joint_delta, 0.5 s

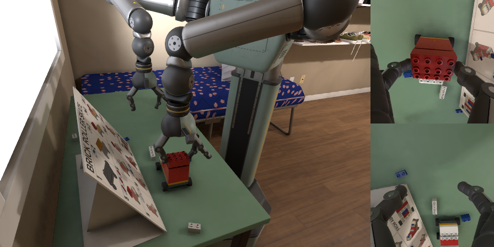R joints 108 54 -119 133 -73 -2 20, 384 -251 135, 1 -1 -100, -83 55 -1, 76, tips 0 -48 145, 23 103 129, 0 46 146, -23 102 129. L joints 102 11 -115 89 -69 13 -47, 531 44 125, -3 2 -100, 82 -56 -4, 57, tips 0 39 145, 23 -87 142, 0 -35 146, -23 -78 144. Torso joints 682. Base. Camera 928 355 530, -70 -51 -50, -62 79 5

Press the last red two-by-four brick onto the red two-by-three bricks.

R500500500500500500500499t500500500i500500500m500500500r500500500 L497499499500502496502485t500473493i500498499m500540486r500500500 B500500500
